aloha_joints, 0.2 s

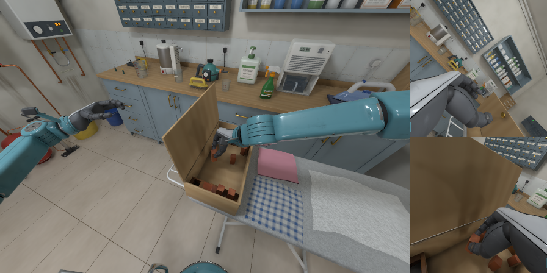R joints 110 26 -117 111 53 -40 98, 483 5 1003, -10 33 -94, 96 28 0, 8, tips 15 31 124, 15 63 125, 6 44 63. L joints 24 58 -6 78 150 -61 9, 509 356 1147, -3 -99 13, -100 3 0, 47, tips 15 -16 124, 21 -78 126, 4 -78 125. Torso joints 337. Base. Head 6 43. Camera 140 8 1398, 73 7 -68, 10 -99 0
[0.427, 1.007, -0.111, 1.364, 2.616, -1.056, 0.154, 0.49, 0.015, -0.016, 0.124, 0.021, -0.078, 0.126, 0.004, -0.078, 0.125, 1.919, 0.454, -2.050, 1.930, 0.932, -0.690, 1.707, 0.08, 0.015, 0.031, 0.124, 0.015, 0.063, 0.125, 0.006, 0.044, 0.063, 0.337, 0.000, 0.000, 0.000, 0.101, 0.752]

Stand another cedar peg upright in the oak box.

[0.427, 1.007, -0.111, 1.364, 2.616, -1.056, 0.155, 0.48, 0.016, -0.016, 0.124, 0.021, -0.078, 0.125, 0.004, -0.077, 0.125, 1.918, 0.489, -2.052, 1.904, 0.942, -0.702, 1.709, 0.00, 0.015, 0.041, 0.121, 0.017, 0.054, 0.123, 0.006, 0.044, 0.063, 0.337, 0.000, 0.000, 0.000, 0.100, 0.752]
